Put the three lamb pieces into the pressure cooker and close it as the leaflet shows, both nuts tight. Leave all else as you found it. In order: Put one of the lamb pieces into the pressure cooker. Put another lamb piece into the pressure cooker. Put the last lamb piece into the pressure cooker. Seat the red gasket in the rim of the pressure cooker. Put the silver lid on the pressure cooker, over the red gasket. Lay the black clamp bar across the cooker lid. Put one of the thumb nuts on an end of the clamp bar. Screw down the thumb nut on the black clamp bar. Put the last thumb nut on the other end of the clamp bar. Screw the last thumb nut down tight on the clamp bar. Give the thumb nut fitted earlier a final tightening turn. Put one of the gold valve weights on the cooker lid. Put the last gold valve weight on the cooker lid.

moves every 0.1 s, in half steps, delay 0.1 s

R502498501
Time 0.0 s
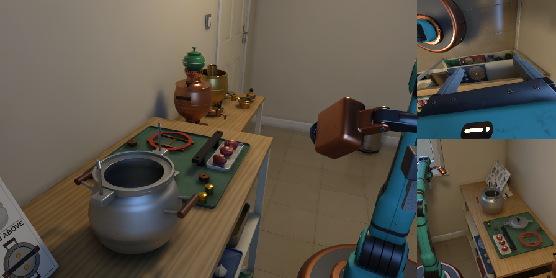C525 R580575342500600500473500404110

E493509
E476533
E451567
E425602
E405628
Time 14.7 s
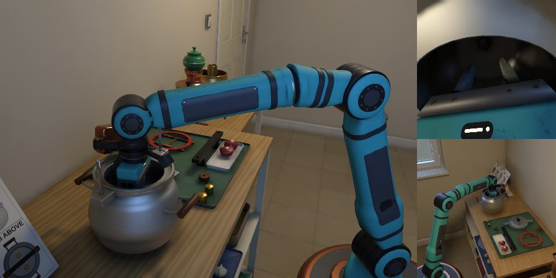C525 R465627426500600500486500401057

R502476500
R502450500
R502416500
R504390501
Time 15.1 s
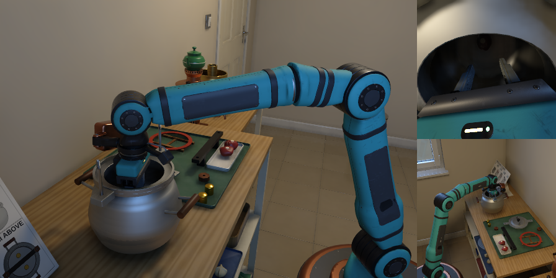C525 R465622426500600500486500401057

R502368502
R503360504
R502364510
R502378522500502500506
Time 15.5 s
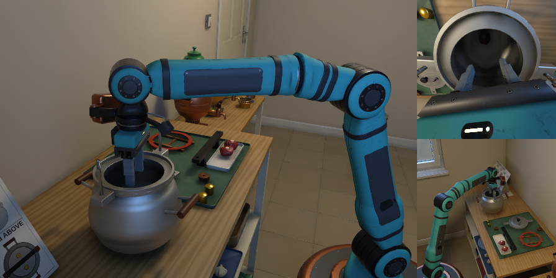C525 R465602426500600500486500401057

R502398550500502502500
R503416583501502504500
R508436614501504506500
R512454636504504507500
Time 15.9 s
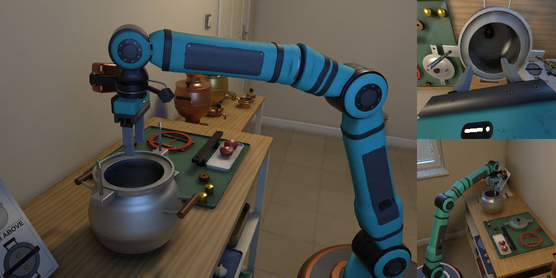C525 R465588436498600500485500401063

R518472646505506511500
R525484650506508513500
R534494650506508515500
R539502650507508517500
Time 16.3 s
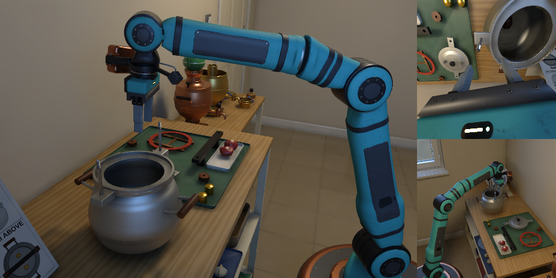C525 R468585458492600503482501402063

R546508647507508517500
R552514642506508516500
R557518639507510517500
R563522637506510516500
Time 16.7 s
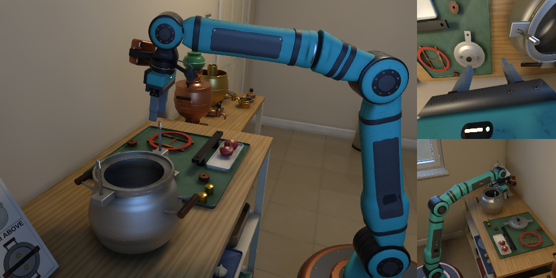C525 R475587480484599506477502403063

R568526633507508516500
R573530630506508516500
R579532626507508516500
R582536622505508516500
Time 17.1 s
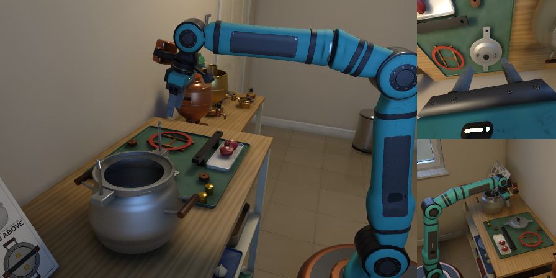C525 R485591500476597510473503404063

R587538618506508516500
R591540613507508516500
R593542607505508515500
R598546604506508517500
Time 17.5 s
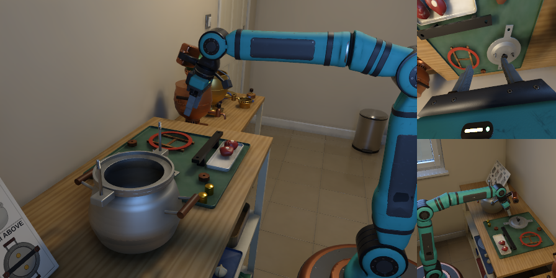C525 R499598518469594513468503405063

R599550598504508517500
R604552594505508516500
R604556589505508516500
R606560585505508514500
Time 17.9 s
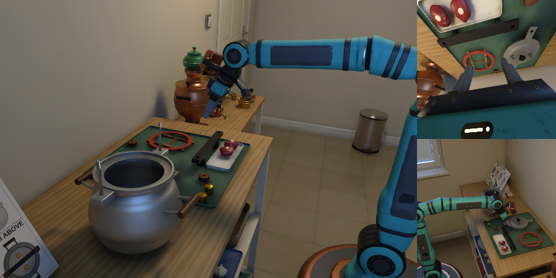C525 R514606533461591516464501407063

R606566579504508514500
R604572572504506512500
R593578563502506508500
R579580552502504506500
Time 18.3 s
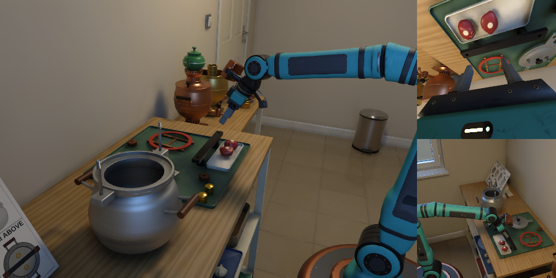C525 R529617545455587519461500408063

R553572538
R531558523
R513538511
hold
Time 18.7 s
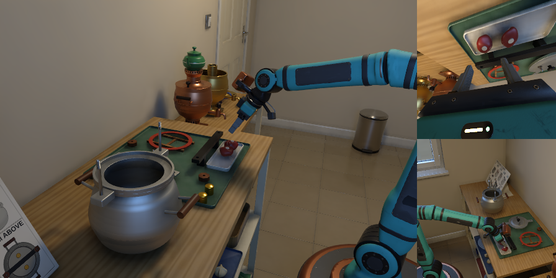C525 R536627550454587519460499408063

hold
hold
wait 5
R502498496
hold
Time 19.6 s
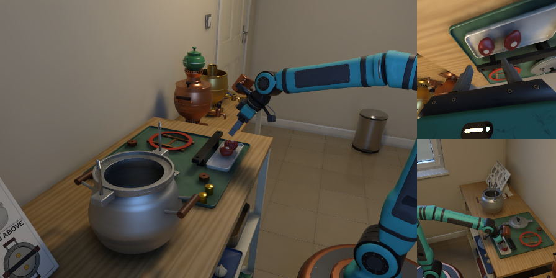C525 R536628550454587520460500408063

hold
hold
R500498498
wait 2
R498512498502498504500
R494526498502498506500
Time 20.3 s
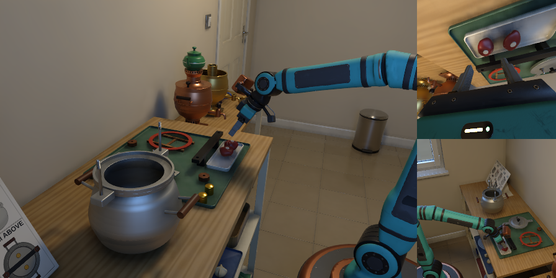C525 R536628550454587520460500408063

R490546499505496510500
R486556501505496512500
R486554501505496510500
R488546503502496506497
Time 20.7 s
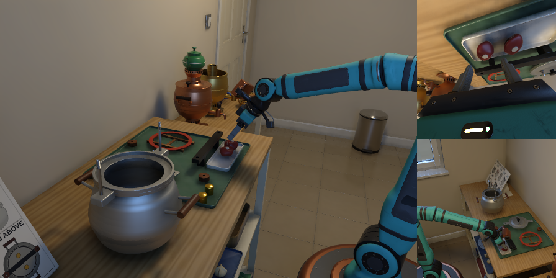C525 R534635550450584521462500408063

R490536503
R492528503
R496518500500500500497
hold
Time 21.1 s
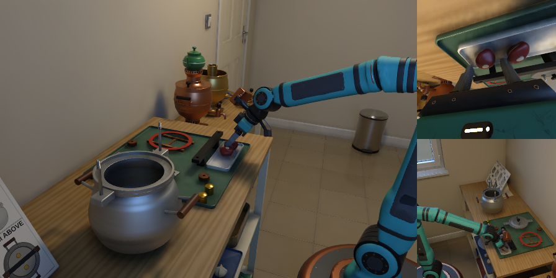C525 R532641551448583520463500407056

R500500498500500500497
hold
R500498500500500500497
hold
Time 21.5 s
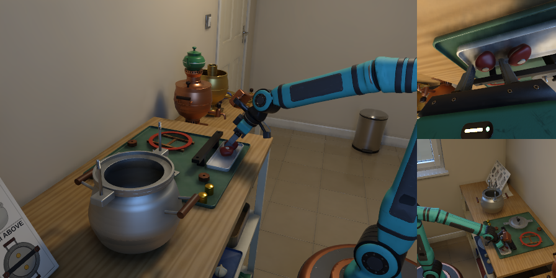C525 R532642551448583520463500407050

R502498500500500500497
hold
R502496498500500500497
hold
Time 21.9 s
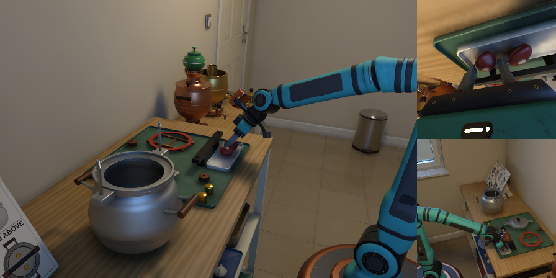C525 R532642551448583520463500407045

R502498498500500500497
hold
hold
R502476500
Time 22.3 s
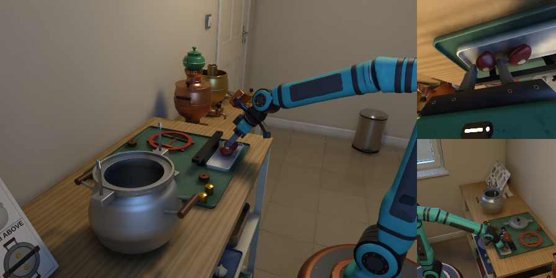C525 R532642551448583520463500407044

R500452498
R500418496
R497394488
R489376475500500498500
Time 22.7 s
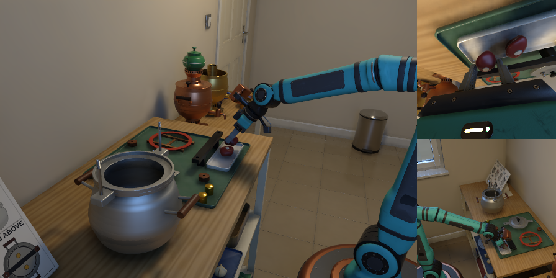C525 R531633550448583520463500407044

R482370459500498496500
R471372442500496492500
R464378428499496488500
R458386416499494486500
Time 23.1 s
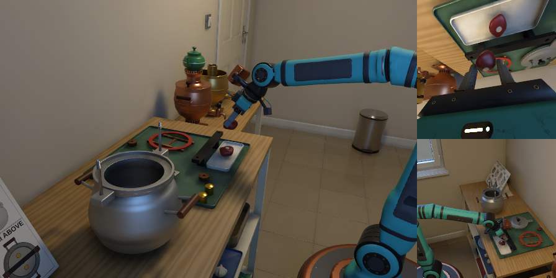C525 R528614543451585519465501407044

R454396406497494484500
R450404400497494484500
R447410395496494484500
R445416391496494484500
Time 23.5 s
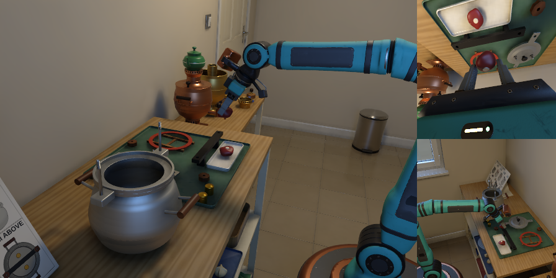C525 R520598529458589517467503406044

R442422388496492484500
R440428385496492484500
R440432382495492484500
R439436378495492484500
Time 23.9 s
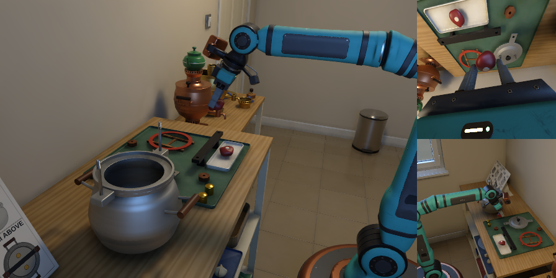C525 R511587511466593514471504404044

R437442377495492484500
R437446376496492483500
R436450376494492483500
R436456374493492483500
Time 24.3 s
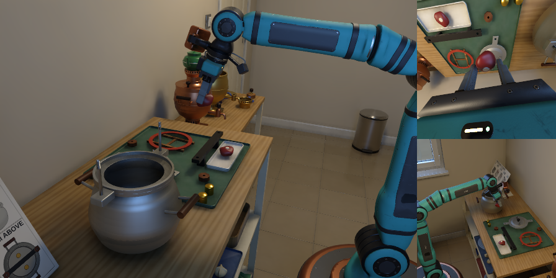C525 R501579493474596511475505403044

R434460372493492484500
R434464371494492484500
R434468372495492484500
R434474371494492483500
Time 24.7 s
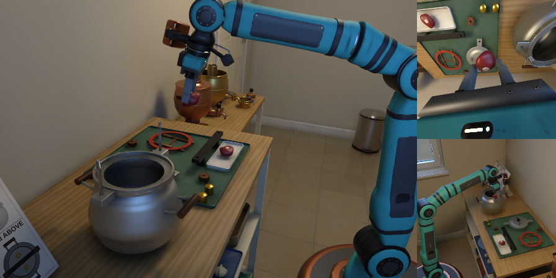C525 R491573473482598508480504402044

R432480370492492483500
R432486371493492484500
R432494370493492485500
R434504370493492486500
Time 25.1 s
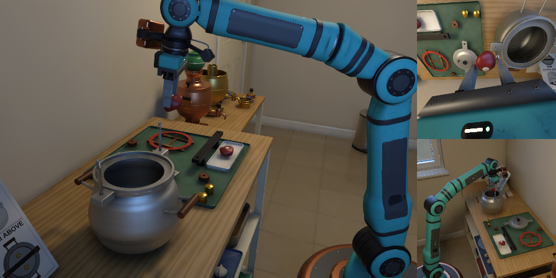C525 R480570453490599504484503401044

R435516373494492484500
R436536378493494488500
R442554388494494490500
R455572410495496493500
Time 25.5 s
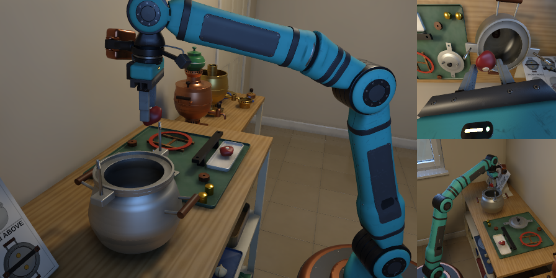C525 R470575434497600501488501401044

R469582434
R482576463
R493562483498500498500
R499538494
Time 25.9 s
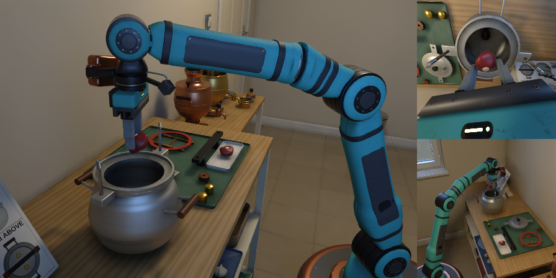C525 R465587425500600500489500401044

hold
R502504502500500500500
hold
R502498502
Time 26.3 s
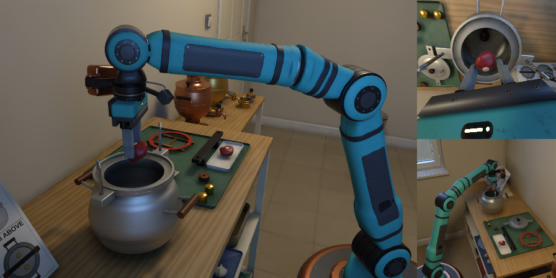C525 R465590425500600500489500401044

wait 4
R504496504
hold
hold
R502518504
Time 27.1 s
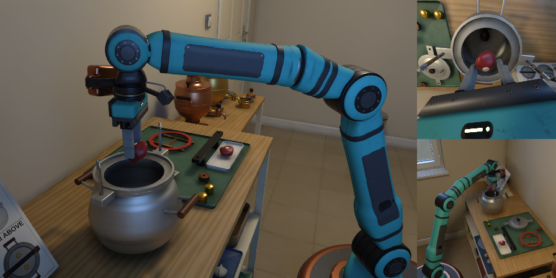C525 R465590426500600500489500401044

R502542502
R502580502
R502606502
R502626502
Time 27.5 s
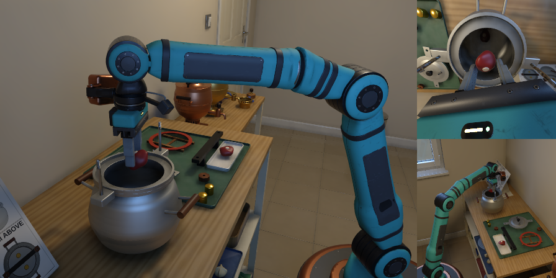C525 R465600426500600500489500401044

R502632502
R504620502
R504600502
R504576502
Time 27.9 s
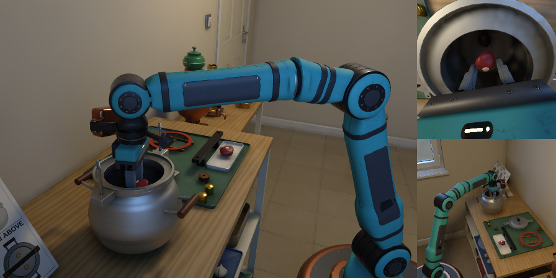C525 R465619426500600500489500401044

R502556502500500500512
R502534502
hold
hold
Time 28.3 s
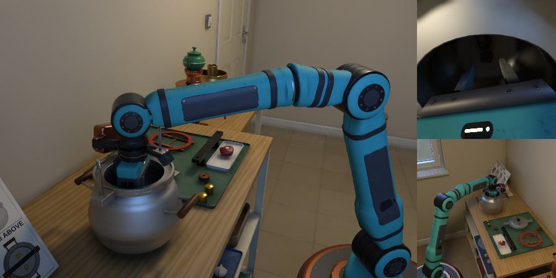C525 R465627426500600500489500401056

hold
hold
hold
hold
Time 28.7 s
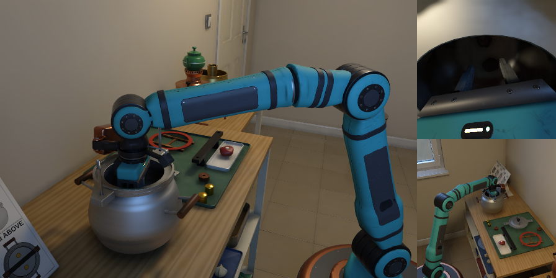C525 R465627426500600500489500401056

R502476502
R502452502
R502416502
R502390502
R502368500
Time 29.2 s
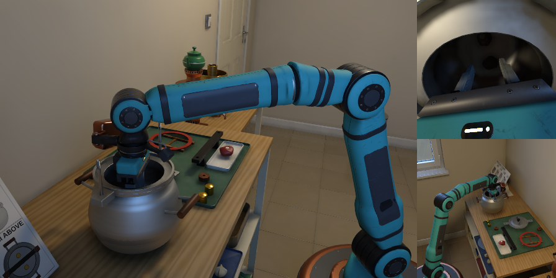C525 R465620426500600500489500401056

R504356502500500502506
R504350504
R509348509500500504500
R517352524501502506500
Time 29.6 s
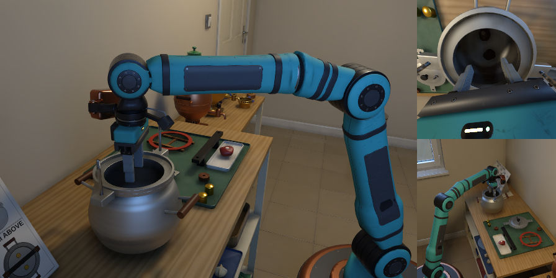C525 R465598426499600500489500401062

R527360540504504510500
R544378567505506515500
R558404588507506519500
R570438605507506523500
